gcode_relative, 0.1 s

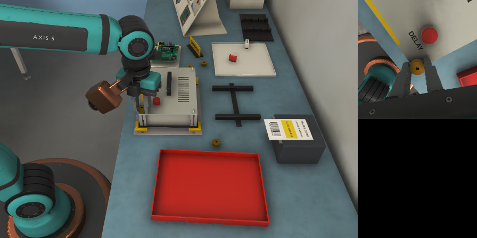R 403 166 74, 0 0 -100, 98 -21 0, 23. Camera 582 -466 671, -8 70 -70, 99 11 0

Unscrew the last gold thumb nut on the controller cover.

G91 G1 X0.3 Y0.3 Z0.0 A0.0 B0.0 C11.4 S0.1
